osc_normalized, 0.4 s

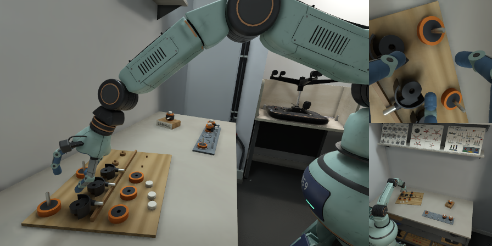R 714 186 88, 40 22 -89, 80 -56 23, 69, tips 0 -43 147, 37 21 146, -37 21 147. Base. Camera 341 527 391, 23 -93 -29, -96 -26 9

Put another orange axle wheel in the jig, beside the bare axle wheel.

[0.127, 0.260, 0.000, 0.006, -0.002, -0.014, 0.04, 0.000, 0.000, 0.000, 0.000, 0.000, 0.000, 0.000, 0.000, 0.000, 0.000, 0.000, 0.000]
